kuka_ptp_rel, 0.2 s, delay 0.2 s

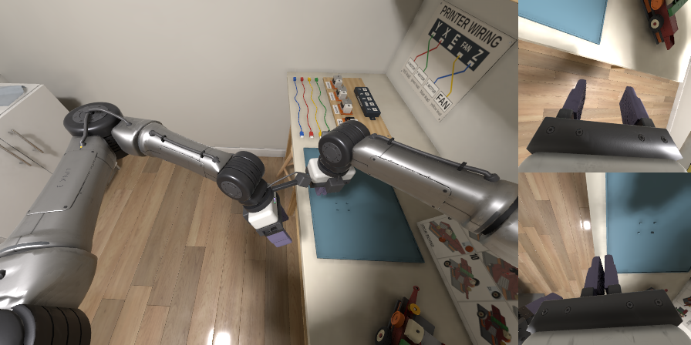R joints 103 5 -108 81 105 -74 31, 544 55 149, 3 2 -100, 65 -76 1, 6. L joints 88 51 -92 132 91 -53 28, 384 88 150, 2 -58 -82, -79 -51 34, 55. Torso joints 416. Base. Head 34 54. Camera 221 41 596, 49 33 -81, 55 -83 0

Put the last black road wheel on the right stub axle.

R: PTP_REL {A1 -0.28, A2 0.19, A3 -0.02, A4 -0.47, A5 -3.34, A6 3.22, A7 -12.29}
R: GRIP(55.2)
